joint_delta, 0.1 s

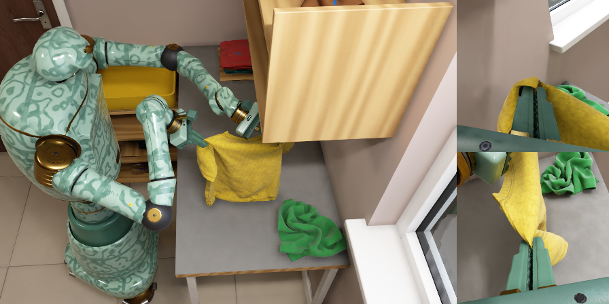R joints 76 27 -51 130 156 161 1, 467 -117 1156, 65 4 -76, 1 -100 -4, 3. L joints 90 4 -83 66 42 -42 -144, 699 -109 1152, 80 -51 -33, -60 -65 -46, 2. Torso joints 356. Base. Camera 501 -985 2193, 3 62 -78, 100 -5 0

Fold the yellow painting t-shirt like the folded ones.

R459497520513510506506497 L485514497536506467524498
